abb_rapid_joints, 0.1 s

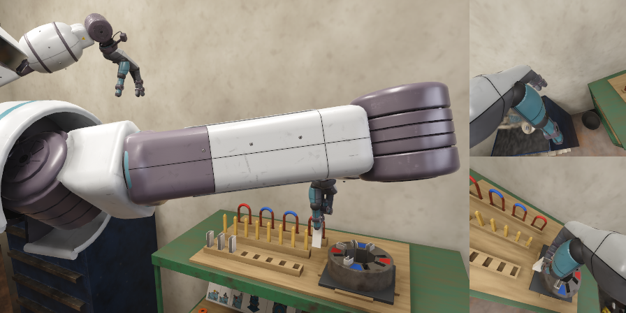R joints -26 101 30 104 76 -55 46, 629 -562 180, -16 5 -99, 94 -28 -17, 2, tips 21 40 153, 24 71 155, 9 55 79. L joints 129 41 -81 88 -100 90 -134, 772 180 590, 0 0 -100, -100 0 0, 119, tips 21 14 152, 30 -130 154, 6 -130 154. Torso joints 528. Base. Camera -309 -597 582, 93 30 -20, 30 -95 -3
T_ROB_R: MoveAbsJ [-26.4,101.4,30.2,104.3,75.8,-55.0,45.6], vmax, fine, tool0;
T_ROB_R: g_MoveTo 2.1;
T_ROB_R: Set_thumb [21.4,40.5,153.2];
T_ROB_R: Set_index [24.4,70.9,155.0];
T_ROB_R: Set_middle [8.8,55.0,78.9];
T_ROB_L: MoveAbsJ [128.9,40.6,-80.5,87.8,-100.4,90.1,-133.6], vmax, fine, tool0;
T_ROB_L: g_MoveTo 119.0;
T_ROB_L: Set_thumb [21.5,13.6,151.9];
T_ROB_L: Set_index [29.9,-129.6,153.6];
T_ROB_L: Set_middle [5.8,-130.1,154.5];
Set_torso [528.0];
Set_base [0.0,0.0,0.0];

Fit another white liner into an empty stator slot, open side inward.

T_ROB_R: MoveAbsJ [-26.3,99.3,30.9,97.0,89.9,-51.6,19.7], vmax, fine, tool0;
T_ROB_R: g_MoveTo 0.0;
T_ROB_R: Set_thumb [22.5,49.5,151.1];
T_ROB_R: Set_index [25.7,61.9,152.0];
T_ROB_R: Set_middle [8.8,55.1,78.8];
T_ROB_L: MoveAbsJ [128.9,40.5,-80.6,87.6,-100.4,90.0,-133.7], vmax, fine, tool0;
Set_torso [528.9];
Set_base [0.1,0.0,0.0];
